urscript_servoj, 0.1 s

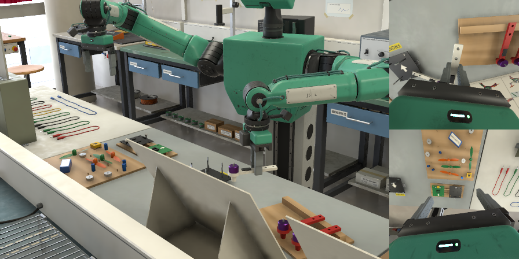R joints 144 59 -126 96 -64 100 -149, 536 -414 326, 0 0 -100, 0 -100 0, 110. L joints 103 45 -102 101 98 -86 12, 595 230 123, 0 0 -100, 67 74 0, 17. Torso joints 593. Base. Camera 1688 825 680, -76 -56 -33, -58 81 -4
servoj([2.5079, 1.0251, -2.1967, 1.6703, -1.1114, 1.7396, -2.6052]) # right
rq_move(0) # right
servoj([1.7977, 0.7872, -1.7748, 1.7590, 1.7174, -1.4971, 0.2118]) # left
rq_move(216) # left
set_torso([0.593])
set_base([0.000, 0.000, 0.0000])

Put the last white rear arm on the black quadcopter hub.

servoj([2.5088, 1.0253, -2.1963, 1.6702, -1.1109, 1.7401, -2.6054]) # right
servoj([1.7985, 0.6660, -1.7617, 1.7428, 1.7360, -1.4911, 0.2526]) # left
rq_move(255) # left
set_base([0.000, 0.000, 0.0001])
